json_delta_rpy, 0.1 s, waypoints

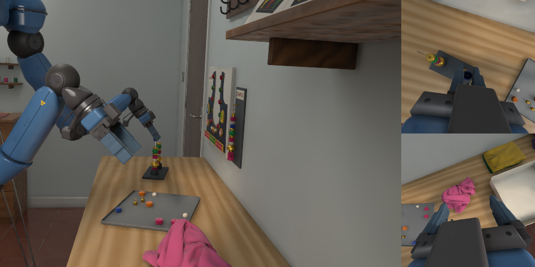R 536 -230 316, 70 0 -71, 0 -100 0, 94. L 476 646 197, 54 16 -82, 28 -96 0, 21. Camera 720 -1113 515, -2 99 -16, 100 3 5

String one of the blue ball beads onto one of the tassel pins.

{"right": {"position": {"x": 0.1, "y": 0.3, "z": -0.2}}, "left": {"position": {"x": 0.0, "y": 0.0, "z": -20.0}, "rotation": {"roll": 0.1, "pitch": 0.0, "yaw": 0.0}, "grip": 0.00}}
